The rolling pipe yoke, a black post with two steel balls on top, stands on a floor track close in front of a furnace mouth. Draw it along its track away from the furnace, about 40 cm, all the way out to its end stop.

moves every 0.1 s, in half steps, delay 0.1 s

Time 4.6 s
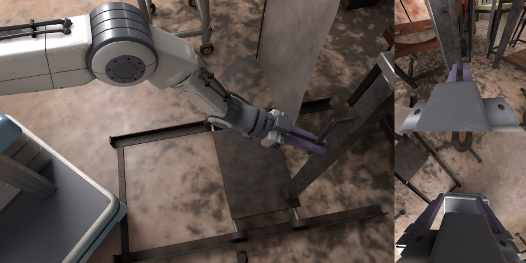C563 R445612237500600500443500418080e388503230 L569653315592529476475500403012e471573320

L486498497
L472498495
L451500491
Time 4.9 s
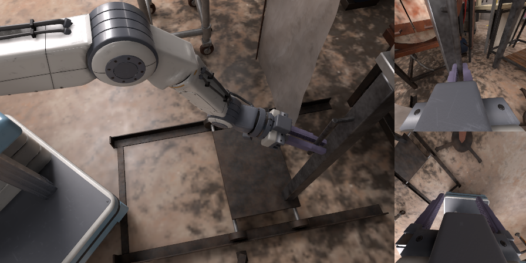C563 R445612237500600500443500418080e388503230 L569653315592529476475500403012e471573320

L431500487
L409500483
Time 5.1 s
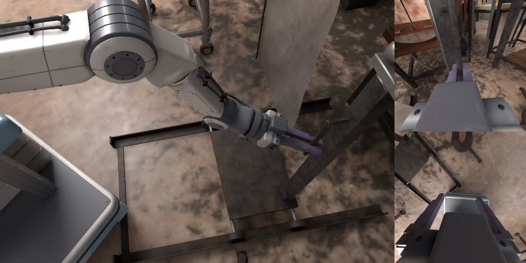C563 R445612237500600500443500418080e388503230 L565653315593529476475500403012e471571321

L392498479
L382498476
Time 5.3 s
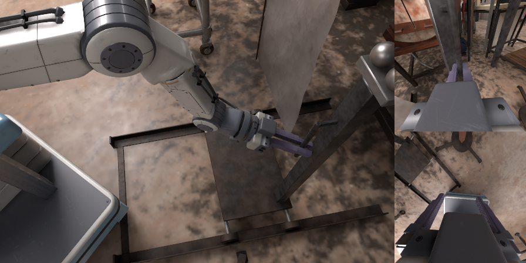C563 R445612237500600500443500418080e388503230 L558653313593529476475500403012e471567321

L378498476
L378498476
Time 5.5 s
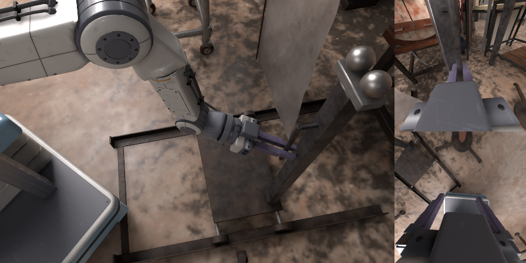C563 R445612237500600500443500418080e388503230 L548653312593529476475500403012e470564322

L378498476
L376498476
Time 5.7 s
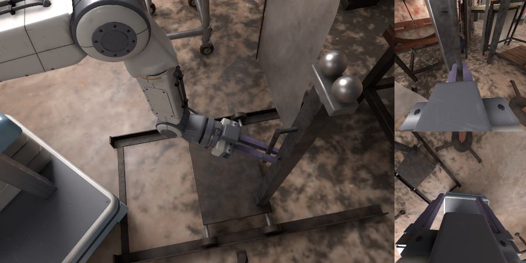C563 R445612237500600500443500418080e388503230 L538653310593529476475500403012e470562322

L376498476
L376498476
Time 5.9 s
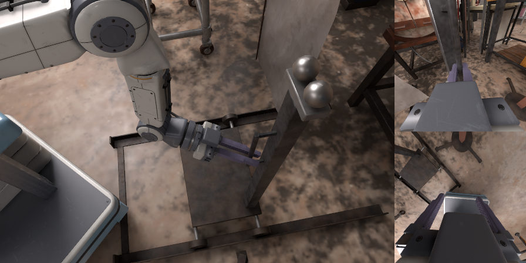C563 R445612237500600500443500418080e388503230 L527653308593529476475500403012e470561324

L376498476
L376498476
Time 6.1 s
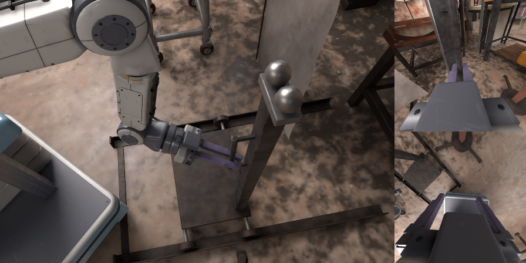C563 R445612237500600500443500418080e388503230 L516653306593529476475500403012e469562325

L374498475
L374498475
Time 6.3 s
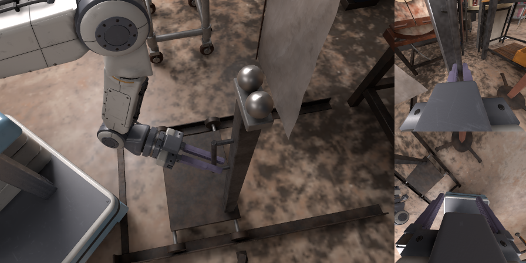C563 R445612237500600500443500418080e388503230 L506653304593529476475500403012e469565327

L374498475
L380498476
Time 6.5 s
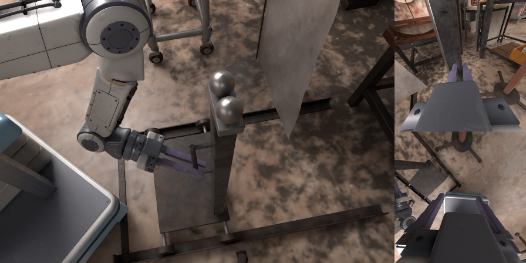C563 R445612237500600500443500418080e388503230 L495653302593529476475501403012e468569330

L388498477
L401498480
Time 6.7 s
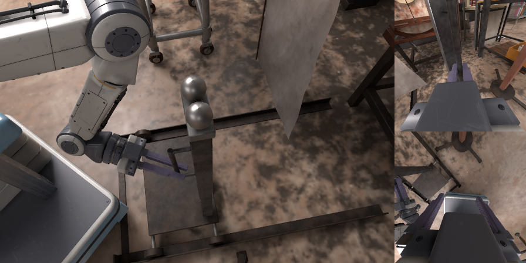C563 R445612237500600500443500418080e388503230 L485653300592529476474501403012e465576335

L415498482
L433498485
